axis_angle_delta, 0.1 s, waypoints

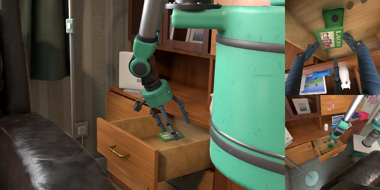R 698 303 124, 28 -40 -87, 45 86 -25, 97. Camera -642 167 574, 95 19 -23, 20 -98 2

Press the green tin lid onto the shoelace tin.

position: -0.3 0.1 -2.6; rotation: 0.84 0.55 0.00 6.5; gripper: 8.7
